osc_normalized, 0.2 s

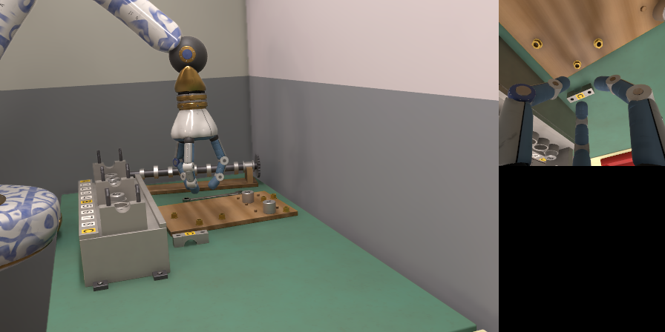R 501 -50 99, -1 -10 -100, 52 -85 8, 37, tips 0 -26 147, 23 14 146, -23 13 147. Base. Camera 306 -1027 353, 29 93 -22, 95 -30 -4

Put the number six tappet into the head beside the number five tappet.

[0.225, 0.191, -0.039, 0.040, 0.026, 0.230, 0.48, 0.000, 0.000, 0.000, 0.000, 0.000, 0.000, 0.000, 0.000, 0.000, 0.000, 0.000, 0.000]
